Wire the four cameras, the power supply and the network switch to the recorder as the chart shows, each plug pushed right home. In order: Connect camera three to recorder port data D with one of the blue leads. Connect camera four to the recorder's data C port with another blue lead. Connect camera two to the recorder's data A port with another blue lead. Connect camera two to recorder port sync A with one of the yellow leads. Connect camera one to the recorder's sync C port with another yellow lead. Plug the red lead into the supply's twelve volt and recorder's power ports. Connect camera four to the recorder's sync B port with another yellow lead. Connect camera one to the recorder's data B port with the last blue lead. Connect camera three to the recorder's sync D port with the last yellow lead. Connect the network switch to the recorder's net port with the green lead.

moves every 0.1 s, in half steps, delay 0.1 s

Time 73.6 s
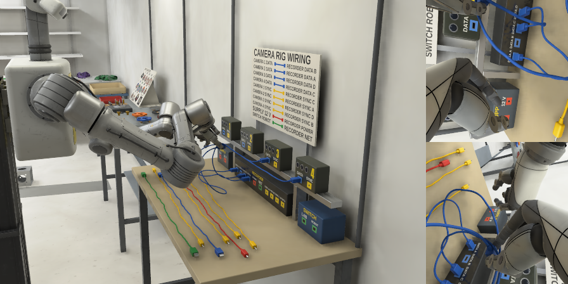C515 R505619672560577522466500594004t516536635i517564636m507549568r489547560e476601554 L486630709506577564400501508009t516468634i517431635m507453581r489457571e381623702

R543502527t502521493 L481558516501466503500
R555502525504502501500t502521493 L482568514502468501500
R558502522t503525491i505476490 L481566510502472501500
R550500515504500500500t503528489i505472488 L483556504502478501500
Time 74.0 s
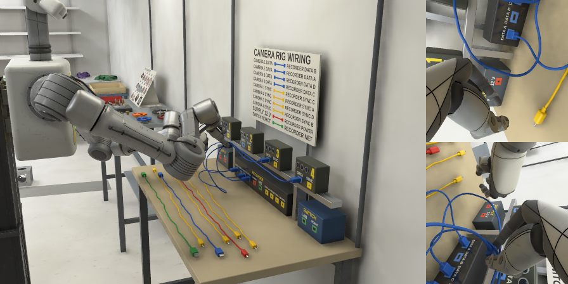C515 R515621679560577523467498594004t516536635i517564636m507549568r489547560e477596562 L481643714488577563402501481009t516468634i517431635m507453581r489457571e381629694

R533498509504500500500t504532487i502469485 L489538502502486501500
R516498502t503530488i494473487 L494520500500492500500
R504496500t502522492i499478491m500500499r500500499
Rt502521493i501480492 L498500499
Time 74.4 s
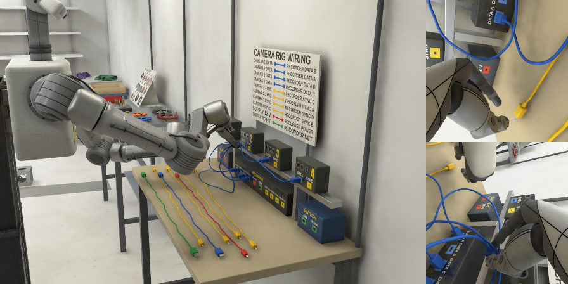C515 R522621681560577524467497594004t516536635i519564636m507549568r489547560e478594563 L479650714482577562404500471009t516468634i517431635m507453581r489457571e380630691

Rt502521493
R499498497t503521493i504480493
Rt503521493m500500501r500500501
R499498497t502521493
